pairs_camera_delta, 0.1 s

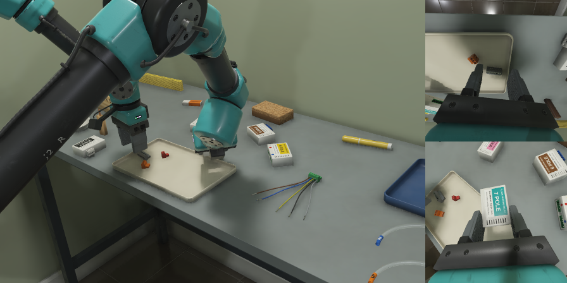R -1 7 1187, -6 22 97, 99 -14 9, 50. L -200 3 1255, 9 88 47, -62 -32 72, 49. Camera 1405, -8 -88 -46

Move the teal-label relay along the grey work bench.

R: position x=+24 y=+22 z=-46 rotation rx=+0.2 ry=+1.7 rz=+0.8 grip=-10 | L: position x=+2 y=+3 z=+1 rotation rx=-0.1 ry=-1.6 rz=-0.5
